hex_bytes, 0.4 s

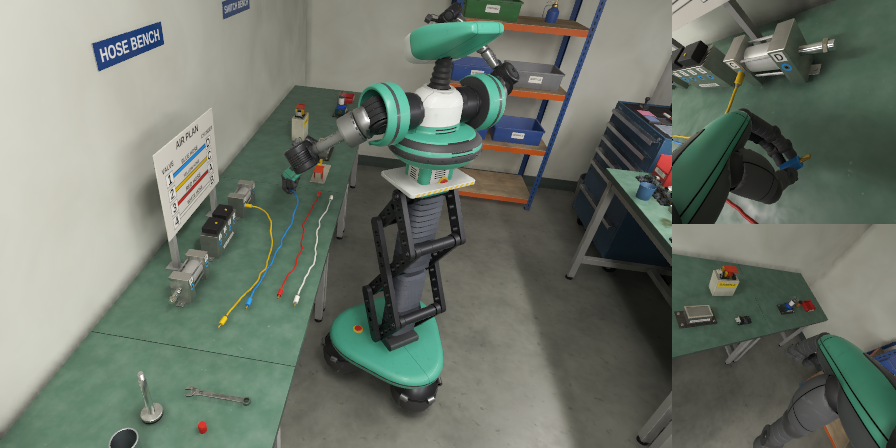R 415 424 1975, 0 100 0, -47 0 88, 96, tips 15 -12 123, 21 106 124, 4 106 125, -13 107 122, -28 104 102. L -132 932 1640, 7 99 10, 84 -11 54, 7, tips 15 -35 123, 24 -57 126, 6 -58 125, -10 -42 56, -22 -42 51. Base. Camera 992, 4 56 83, 100 -6 0

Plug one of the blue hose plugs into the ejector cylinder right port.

80080080080080080000080080080080080080080080080080080080080080080083B78C77076B8234C9FFF800800800800800800800800800800800800800800800800800800
